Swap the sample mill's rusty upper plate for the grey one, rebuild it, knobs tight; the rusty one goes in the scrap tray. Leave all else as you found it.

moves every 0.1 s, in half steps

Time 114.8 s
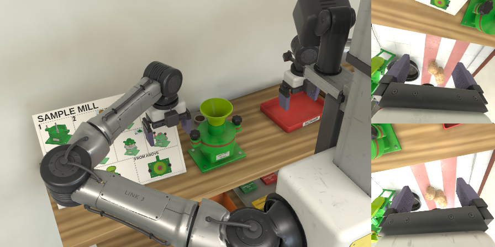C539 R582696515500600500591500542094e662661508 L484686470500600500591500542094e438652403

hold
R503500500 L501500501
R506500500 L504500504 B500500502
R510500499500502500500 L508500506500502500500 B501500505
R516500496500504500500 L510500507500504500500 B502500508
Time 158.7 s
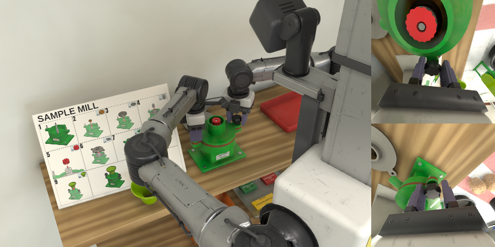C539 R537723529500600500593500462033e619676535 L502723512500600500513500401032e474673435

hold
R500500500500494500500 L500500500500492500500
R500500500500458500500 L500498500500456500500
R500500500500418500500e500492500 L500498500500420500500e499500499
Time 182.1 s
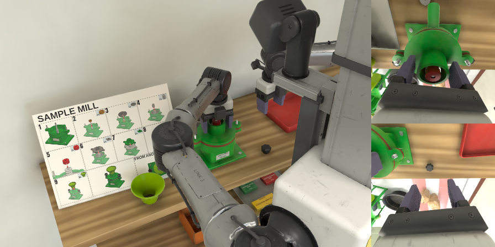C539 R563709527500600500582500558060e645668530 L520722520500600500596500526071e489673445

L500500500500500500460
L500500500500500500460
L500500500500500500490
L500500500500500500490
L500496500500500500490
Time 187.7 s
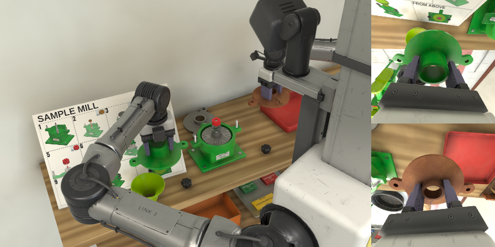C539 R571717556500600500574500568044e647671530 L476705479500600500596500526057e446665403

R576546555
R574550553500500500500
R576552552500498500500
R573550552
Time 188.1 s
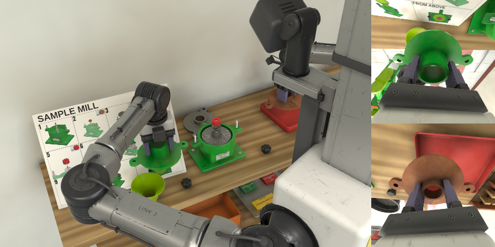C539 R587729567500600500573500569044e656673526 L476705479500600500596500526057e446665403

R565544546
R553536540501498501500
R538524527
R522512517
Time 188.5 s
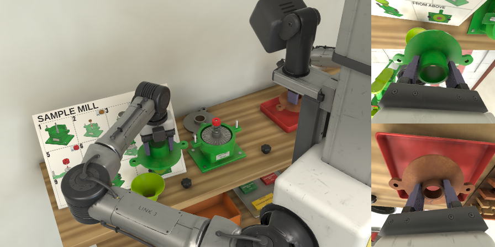C539 R598738574500600500572500569044e659674523 L476705479500600500596500526057e446665403

R508502509
R501496504
hold
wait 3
R499492504
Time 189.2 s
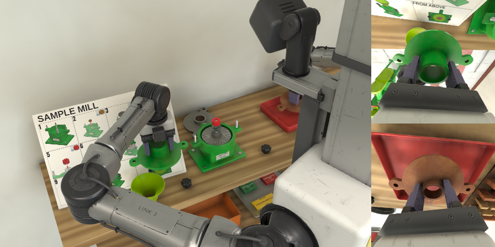C539 R599738575500600500572500569044e660674523 L475705479500600500596500526057e446665403

hold
hold
hold
R499514501
R497532500
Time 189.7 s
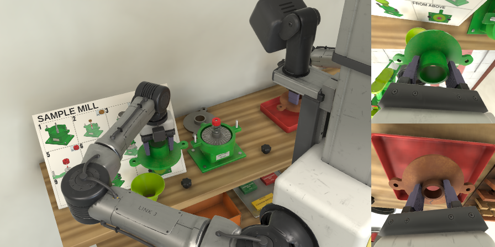C539 R599739575500600500572500569044e659675523 L476705479500600500596500526057e446665403

R497540500
R499534501
R500522503
R500512503
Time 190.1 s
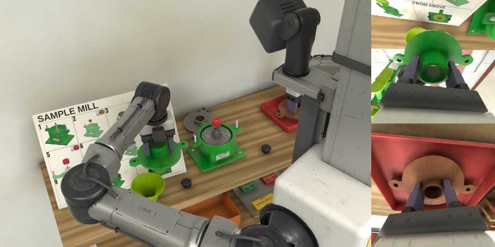C539 R598748575500600500572500569044e657677524 L476705479500600500596500526057e446665403

hold
hold
R500494503
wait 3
R499500501500500500526
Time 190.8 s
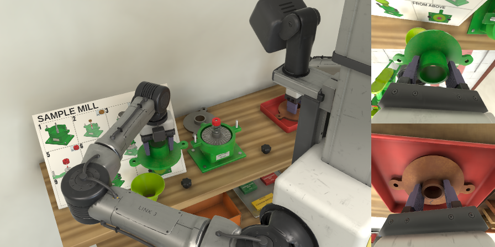C539 R598749575500600500572500569044e657678524 L476705479500600500596500526057e446665403

hold
hold
hold
hold
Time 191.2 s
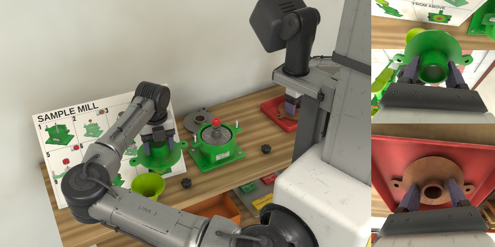C539 R598749575500600500572500569068e657678524 L475705479500600500596500526057e446665403

hold
hold
hold
R500488500
R500470500
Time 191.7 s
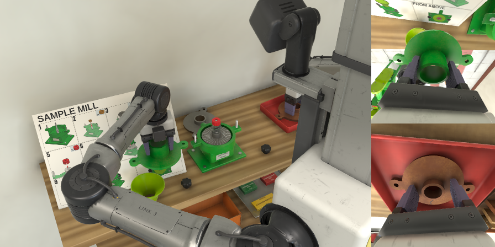C539 R598748575500600500572500569070e657678524 L475705479500600500596500526057e446665403

R487450498500494500500
R463436497500484500500
R435444494500478500500
R411470492500478500500
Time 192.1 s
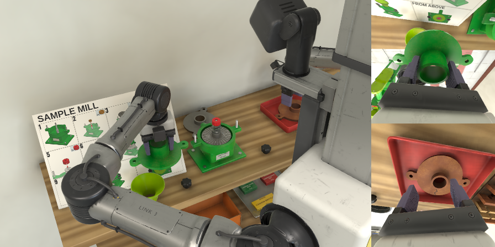C539 R593738574500600500567500574070e655676526 L476705479500600500596500526057e446665403

R398492488500476500500
R395498488500476500500e426508527
R397500489500476500500
R397500489500476500500
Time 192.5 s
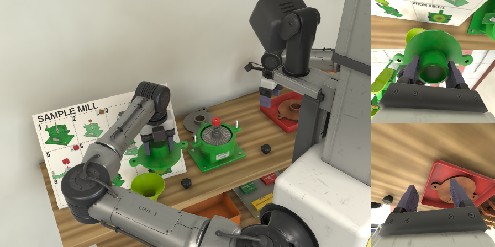C539 R569735571500600500551500586070e639678531 L476705479500600500596500526057e446665403

R397502486500476500500
R395502488500476500500
R397500489500476500500
R397500489500476500500
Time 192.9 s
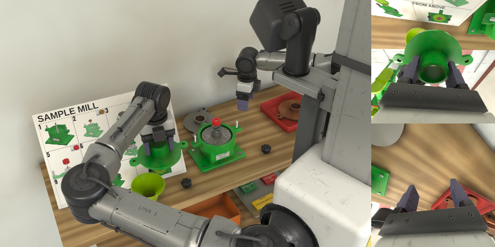C539 R547736569500600499534500594070e620681534 L476705479500600500596500526057e446665403

R398500488501476501500e407500502
R398502488501476501500
R397500489500476500500
R395502488500476500500
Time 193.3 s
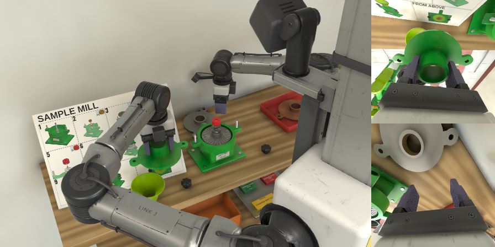C539 R525736566500600499517501599070e599682533 L476705479500600500596500526057e446665403

R405510489501478501500
R424520491501482501500
R449528494501486499500
R473528498501490499500
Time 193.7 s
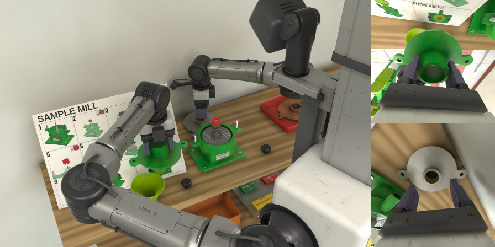C539 R509739564500600499503501600070e580684528 L475705479500600500596500526057e446665403

R492520500
R499510501501498501500
hold
hold
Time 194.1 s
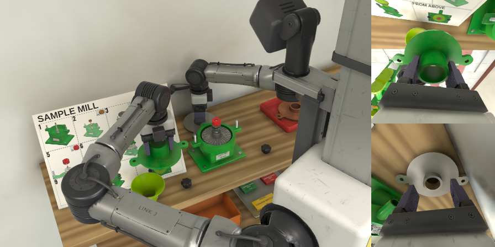C539 R506743564500600500500500600070e578685527 L476705479500600500596500526057e446665403

hold
R501506501500494500490
R503516500500490500500
R501526499
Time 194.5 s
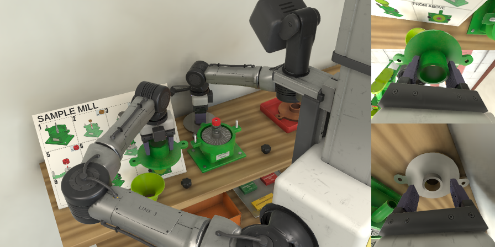C539 R507745564500600500495500600070e578686526 L476705479500600500596500526057e446665403

R500530500500498500500
R500526500
R500518500
R499508501
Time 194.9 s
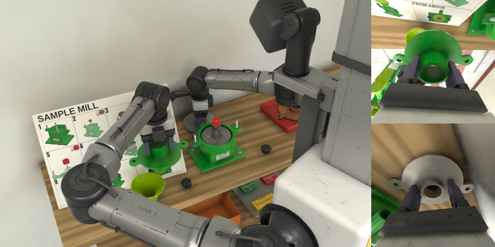C539 R507750564500600500495500600060e578689525 L476705479500600500596500526057e446665403

hold
hold
R500500500
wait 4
R500500500
hold
hold
R500500500500500500460
R500500500500500500460
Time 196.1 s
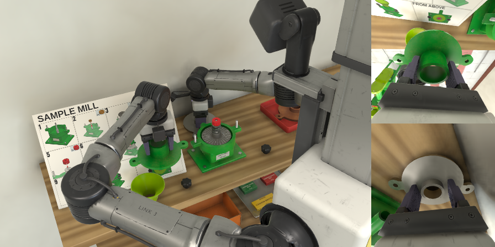C539 R507750563500600500495500600060e577689525 L476705479500600500596500526057e446665403

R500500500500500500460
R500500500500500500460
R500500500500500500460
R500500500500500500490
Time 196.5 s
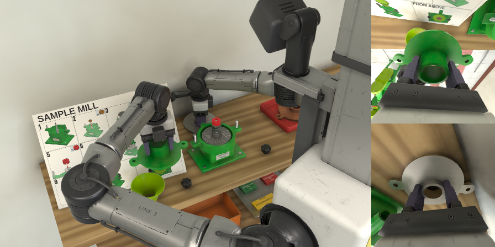C539 R507750563500600500495500600044e578689525 L475705479500600500596500526057e446665403

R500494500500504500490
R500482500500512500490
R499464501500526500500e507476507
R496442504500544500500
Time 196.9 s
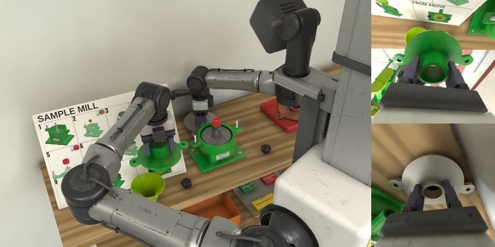C539 R507748563501600500505500600044e578687526 L476706478500600500596500526057e446665403

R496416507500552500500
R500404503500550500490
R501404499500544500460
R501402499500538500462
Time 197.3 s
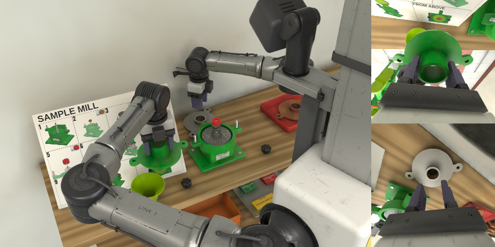C539 R507728563500600501541499591036e581678529 L476705479500600500596500526057e446665403

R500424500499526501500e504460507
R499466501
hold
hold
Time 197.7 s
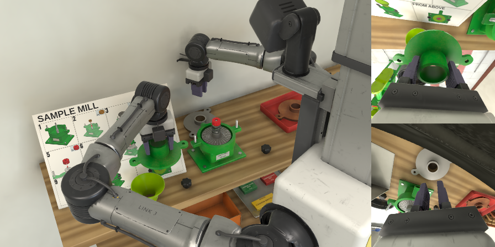C539 R507718564500600500551500586016e581673530 L476705479500600500596500526057e446665403

R500498500500500500500
hold
R500506503500498500540
R500522500500492500540
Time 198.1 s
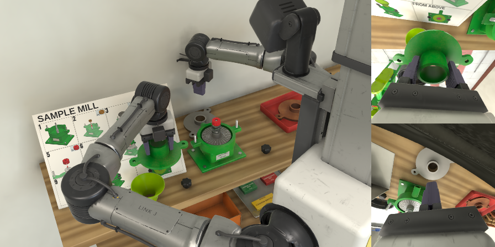C539 R507719564500600500551500586000e581673529 L476705479500600500596500526057e446665403

R500538497500482500540
R500554497500474500540
R499566499500470500540
R499570499500470500540
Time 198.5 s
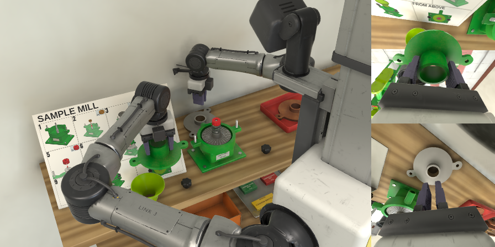C539 R507730563500600500535500594017e581679529 L476705479500600500596500526057e446665403

R499570499500470500540
R500570497500470500538
R501562499501474499500
R500548500
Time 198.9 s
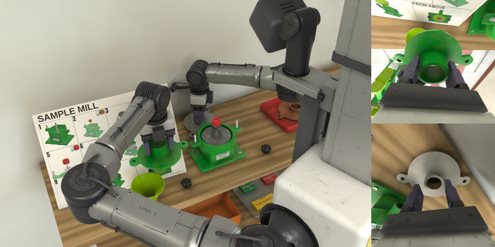C539 R507744563500600500514500599053e579686527 L476705479500600500596500526057e446665403

R499534501
R500522500
R500514500
hold
